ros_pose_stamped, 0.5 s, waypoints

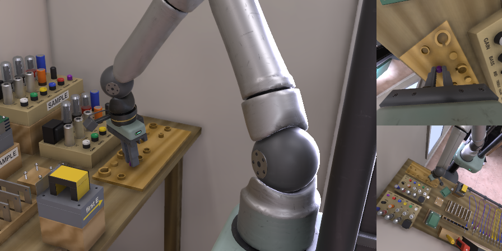R 447 -201 33, -8 -14 -99, 87 -49 0, 15. Camera -54 745 660, 31 -84 -44, -93 -36 3
pose: {position: {x: 0.4474, y: -0.2008, z: 0.0327}, orientation: {x: 0.860, y: 0.504, z: -0.068, w: 0.041}}
gripper: {position: 0.0145}

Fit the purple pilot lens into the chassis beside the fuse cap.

pose: {position: {x: 0.4987, y: -0.2807, z: 0.0931}, orientation: {x: 0.761, y: 0.645, z: -0.054, w: 0.047}}
gripper: {position: 0.0000}
